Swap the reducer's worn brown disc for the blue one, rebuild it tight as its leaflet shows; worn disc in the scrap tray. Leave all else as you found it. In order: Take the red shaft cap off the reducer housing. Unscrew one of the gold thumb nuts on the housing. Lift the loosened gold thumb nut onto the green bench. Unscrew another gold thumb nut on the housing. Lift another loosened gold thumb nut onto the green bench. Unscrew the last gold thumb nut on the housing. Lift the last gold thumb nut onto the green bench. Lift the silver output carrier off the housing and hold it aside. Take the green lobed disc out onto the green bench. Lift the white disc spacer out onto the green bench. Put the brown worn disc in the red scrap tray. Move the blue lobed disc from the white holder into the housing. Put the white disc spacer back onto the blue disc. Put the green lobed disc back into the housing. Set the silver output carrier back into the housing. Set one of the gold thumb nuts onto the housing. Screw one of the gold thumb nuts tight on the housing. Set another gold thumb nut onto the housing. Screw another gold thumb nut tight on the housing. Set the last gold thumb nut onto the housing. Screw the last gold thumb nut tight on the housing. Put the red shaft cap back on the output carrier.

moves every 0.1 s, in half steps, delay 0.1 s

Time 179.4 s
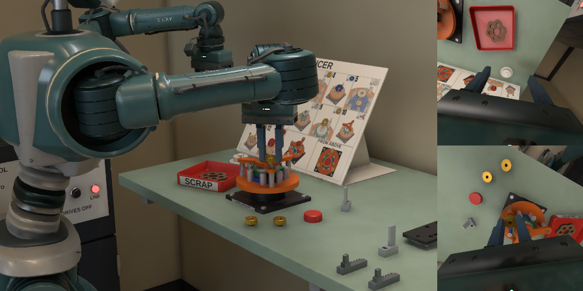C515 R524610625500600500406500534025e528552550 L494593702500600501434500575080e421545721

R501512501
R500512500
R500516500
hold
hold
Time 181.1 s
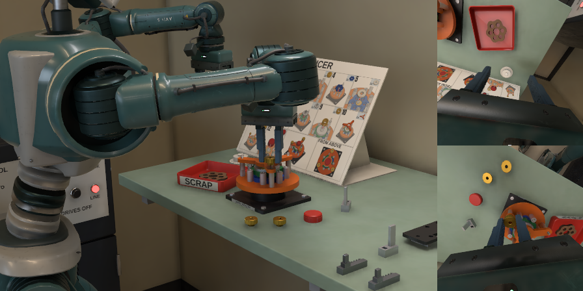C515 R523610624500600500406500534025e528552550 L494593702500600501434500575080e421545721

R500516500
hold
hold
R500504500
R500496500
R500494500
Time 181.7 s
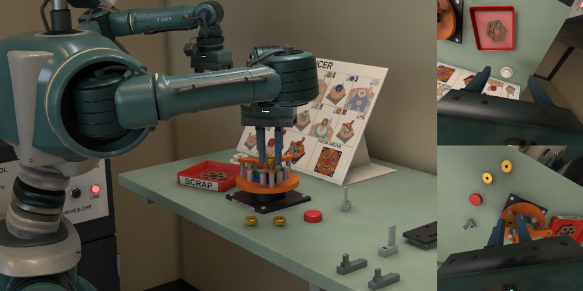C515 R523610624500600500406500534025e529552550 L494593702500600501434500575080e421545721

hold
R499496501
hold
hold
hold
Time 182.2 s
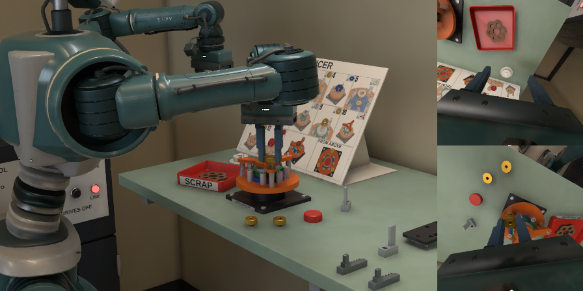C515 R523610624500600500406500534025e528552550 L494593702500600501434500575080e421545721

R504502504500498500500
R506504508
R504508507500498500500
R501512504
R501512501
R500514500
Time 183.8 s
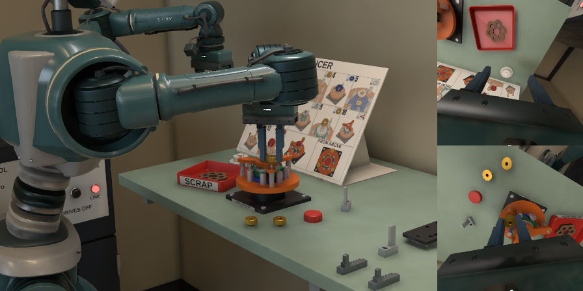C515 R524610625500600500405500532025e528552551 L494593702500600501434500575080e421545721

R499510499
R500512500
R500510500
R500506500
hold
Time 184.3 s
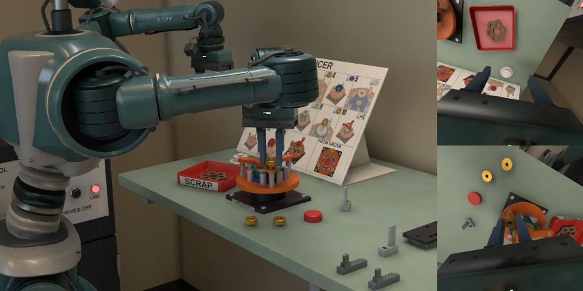C515 R524612625500600500405500533025e528553550 L494593702500600501434500575080e421545721

hold
R500504500500550500500
R500504500501598501500e500494497
R500504500501622501500
R500504500501624501500
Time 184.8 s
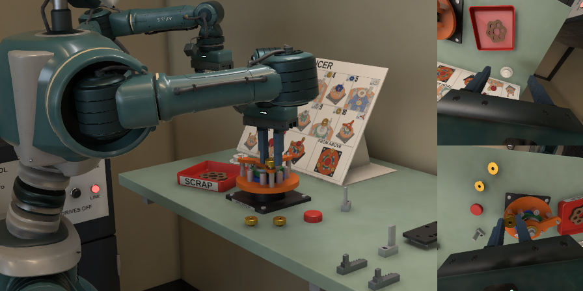C515 R524612625500600500428500570025e528553550 L494593702500600501434500575080e421545721

R500504500501626501500
R500504500501626501500
R500504500501624501500e499490501
R500504500501624501500
R500504500501626501500
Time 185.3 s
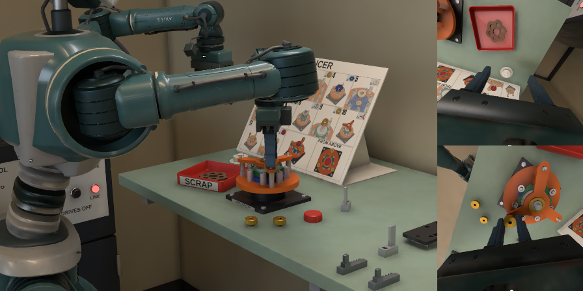C515 R524612625500600500531500595025e528551551 L494593702500600501434500575080e421545721

R500504500503626500500
R500504500503626500500
R500504500501624501500
R500504500501624501500
R500504500501626501500e499488501
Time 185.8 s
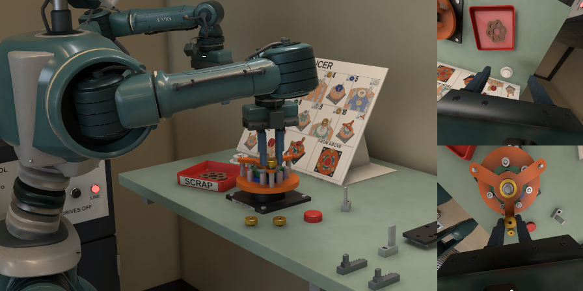C515 R524612625500600500599500515025e528549551 L494593702501600501434500575080e421545721

R500504500501626501500
R500504500500624500500
R500504500500624500500
R500504500501626501500
R500504500501626501500
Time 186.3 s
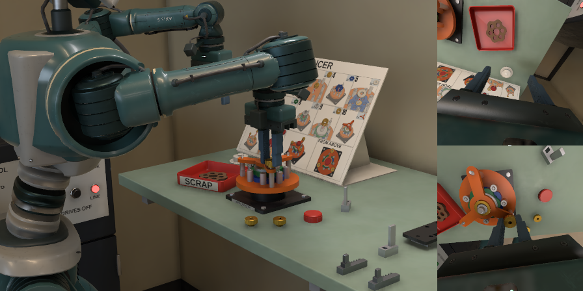C515 R524612625500600500557500418025e528546551 L494593702500600501434500575080e421545721

R500504500501624501500
R500504500501624501500e497486503
R500504500501624501500
R500504500501626501500
R500504500501618501500
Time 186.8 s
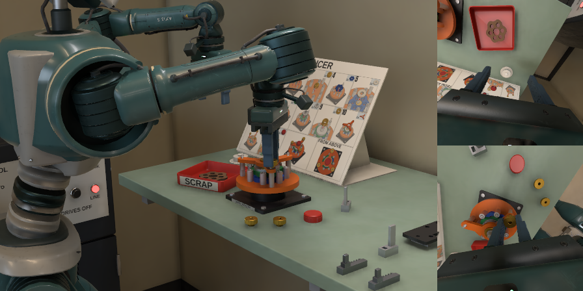C515 R524612625500600500451500413025e527543552 L494593702500600501434500575080e421545721

R500504500501576501500
hold
hold
R501504499500500500500
R501504499500500500510
R501504499500500500508
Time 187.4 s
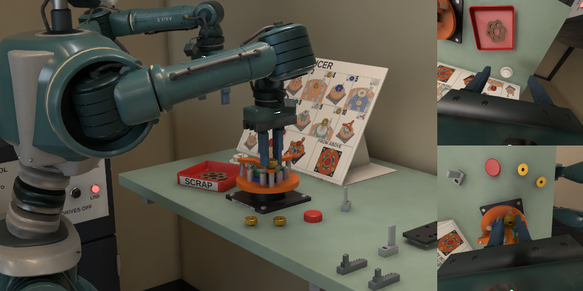C515 R524612625500600500418500442025e527542552 L494593702500600501434500575080e421545721

R500504500500490500500
R500500500500448500500
R499498501500404500500
R500500500499382499500
R500500500500378497500e501506499
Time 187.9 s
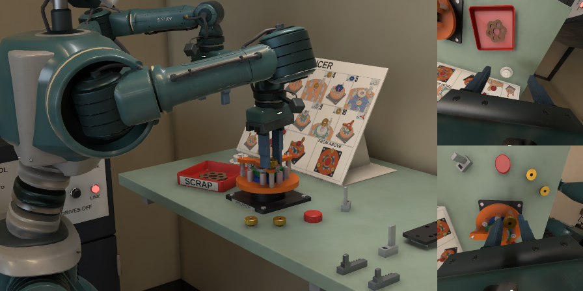C515 R524612625500600500443500418033e527543551 L494593702500600501434500575080e421545721

R500500500500378500500
R500500500500376500500
R500500500499376499500
R500500500499376499500
R500500500500378500500
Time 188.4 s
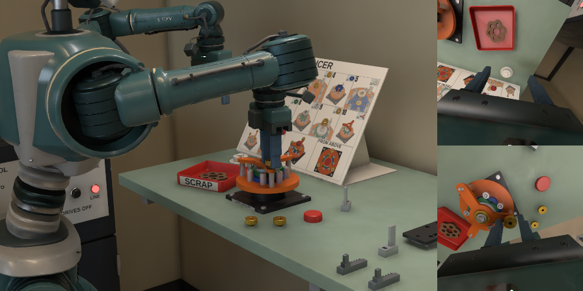C515 R524612625500600500548500412033e528546551 L494593702500600501434500575080e421545721

R501500499500378500500
R500500500500376500500
R500500500499376499500
R500500500499376499500e500502500
R500500500500376500500
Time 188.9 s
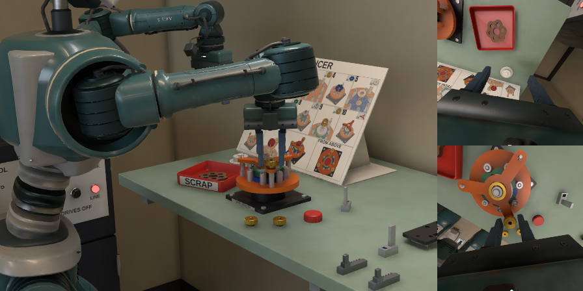C515 R524612625500600500600500504033e528549551 L494593702500600501434500575080e421545721

R500500500500378500500
R500500500500378500500
R499500501499376499500
R500500500499376499500
R500500500499376499500
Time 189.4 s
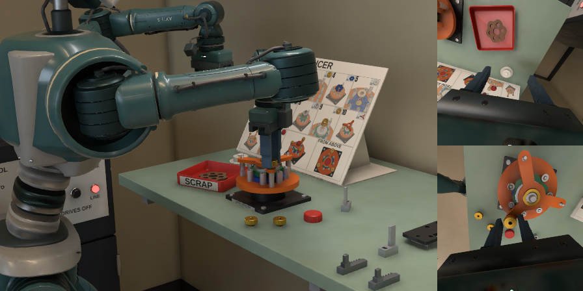C515 R524612625500600500541500591033e528551550 L494593702500600501434500575080e421545721

R500500500500378500500
R500500500500378500500e500498500
R501500501499376499500
R501500501499376499500
R500502500500384500487
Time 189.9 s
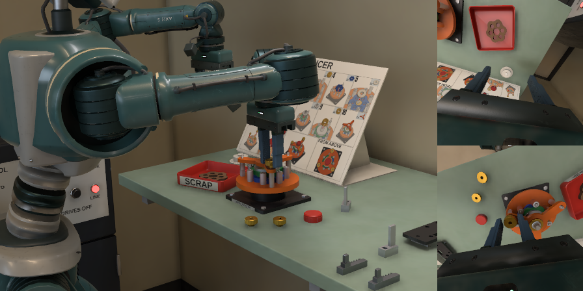C515 R524612625500600500437500578033e528552550 L494593702500600501434500575080e421545721

R500500500500426500500
R500500500500480500500
R500500500500546500500
R500500500500596500500
R500500500500620500492
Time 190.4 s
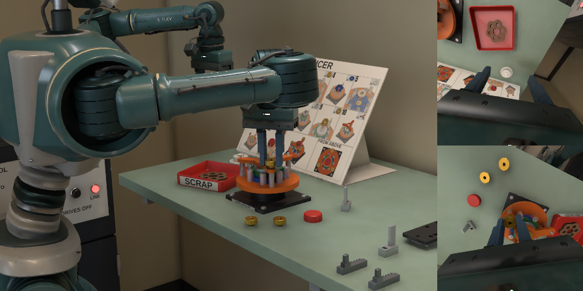C515 R524612625500600500411500545025e528553550 L494593702500600501434500575080e421545721

R500500500500624500500
R500500500501622501500e499488501
R500500500501622501500 Le501494499
R500500500501624501500
R500500500501624501500
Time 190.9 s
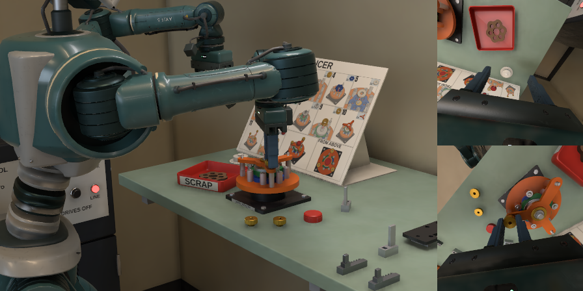C515 R524612625500600500499500600025e528551551 L494593702500600501434500575080e421545721

R499500501501624501500
R499500501503624500500
R499500501503624500500
R499500501503624500500
R499500501501622501500
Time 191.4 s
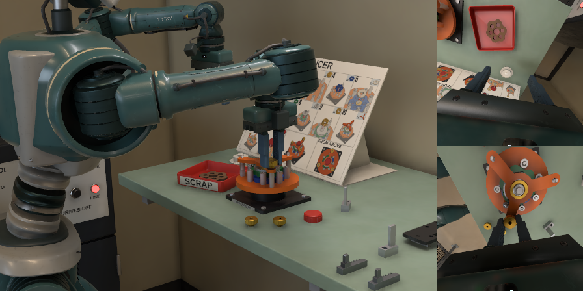C515 R524612625500600500589500545025e528550551 L494593702500600501434500575080e421544721

R499500501501622501500
R499498501501624499500e497482503
R500498500501624501500
R500500500501624501500
R500498500500624500500
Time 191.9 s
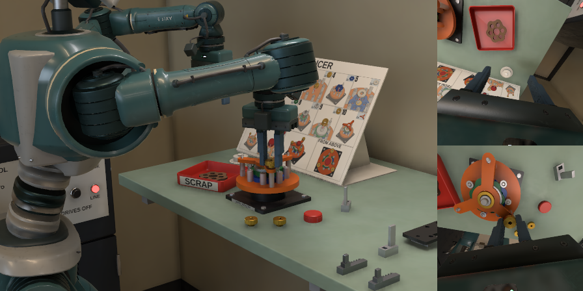C515 R524612625500600500580500440025e528547551 L494593702500600501434500575080e421544721

R500498500500624500500
R500498500503624500500
R500498500503624500500
R500498500501624501500e496482501
R500498500501622501500
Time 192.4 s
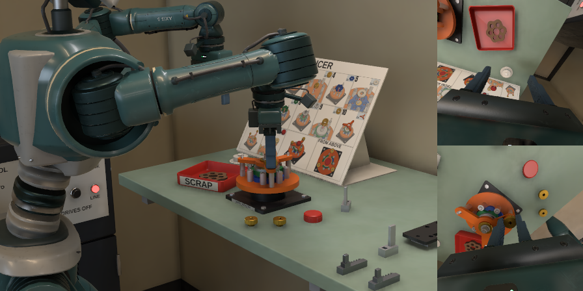C515 R524612625500600500481500402025e527545551 L494593702500600501434500575080e421544721

R500498500501614501500
R501498499500574500500
R501498499500530500500
hold
hold
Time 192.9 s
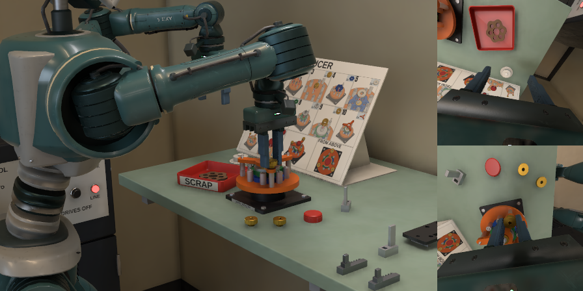C515 R524613625500600500418500442025e527542552 L494593702500600500434500575080e421545721

R501498499500498500510
R501498499500490500508
R500500500500450500500
R499502501500404500500
R500502500499380499500
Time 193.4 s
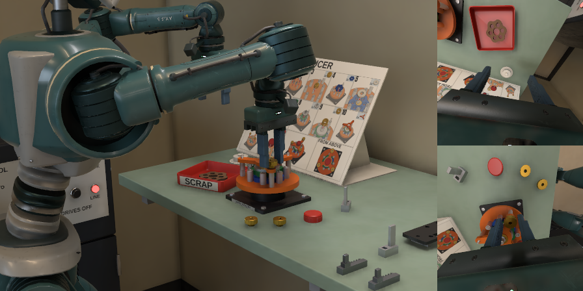C515 R524612625500600500427500432033e527542552 L494593702500600501434500575080e421545721

R500500500499378499500
R499500499499378499500
R500500500500376500500
R500502500500376500500
R500500500500378500500e501504499
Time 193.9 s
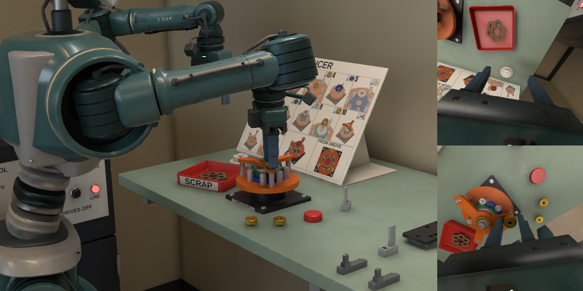C515 R524612625500600500527500404033e528546551 L494593702500600501434500575080e421545721

R500500500499376499500
R500500500499376499500
R500500500500376500500
R500500500500378500500
R500500500500378500500
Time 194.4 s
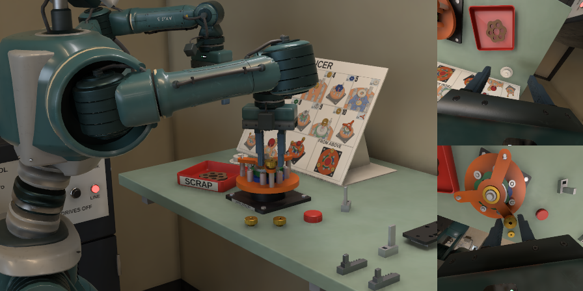C515 R524612625500600500598500482033e528548551 L494593702500600501434500575080e421544721

R500500500499376499500
R500500500499376499500
R500500500500376500500
R500500500500376500500
R500500500500378500500
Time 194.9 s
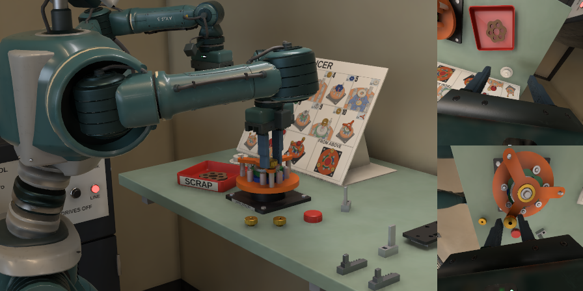C515 R524612625500600500560500580033e528551550 L494593702500600501434500575080e421544721

R500500500499378499500e500502500
R501500501499376499500
R501500501499376499500
R500500500500376500500
R500500500500376500500
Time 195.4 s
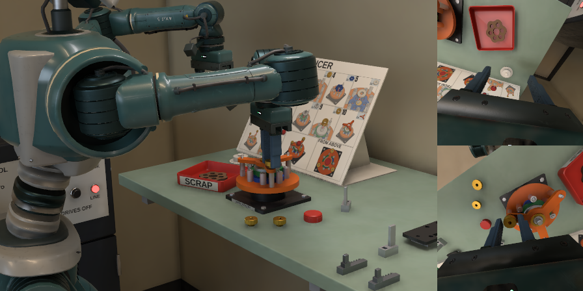C515 R524612625500600500455500589033e528553550 L494593702500600501434500575080e421544721

R500500500499384499487
R500500500499428499500
R500500500500482500500
R500500500500546500500e499490501
R500500500500594500500
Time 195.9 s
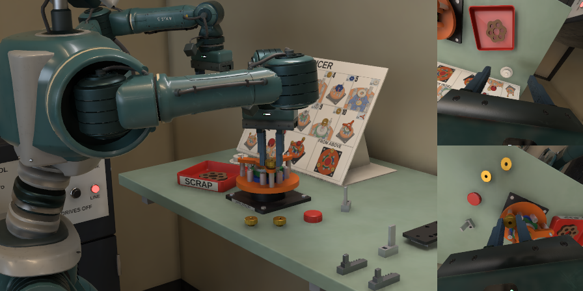C515 R524612625500600500406500535025e529554550 L494593702500600501434500575080e421544721

R500500500501618501492
R500500500501624501500
R499500499501624501500
R500500500501624501500
R499500501501624501500
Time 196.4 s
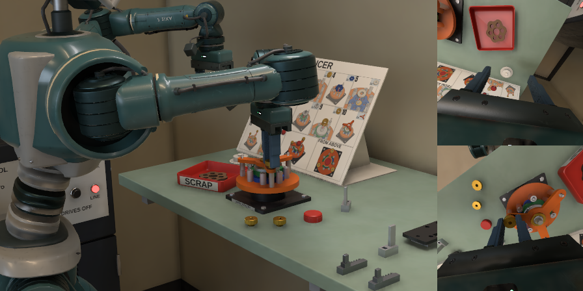C515 R524612625500600500477500597025e528552550 L494593702500600501434500575080e421545721

R499500501501624501500e499488501
R499500501501622501500
R499500501503622500500
R499500501503624500500
R499500501503624500500
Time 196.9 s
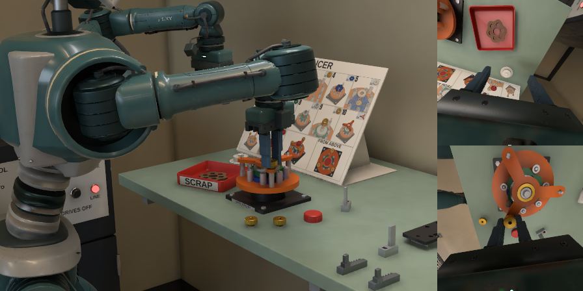C515 R524612625500600499577500564025e528550551 L494593702500600501434500575080e421545721

R499500501503624500500
R499500501503624500500
R499500501501624501500e499488501
R499500501501622501500
R500500500501622501500
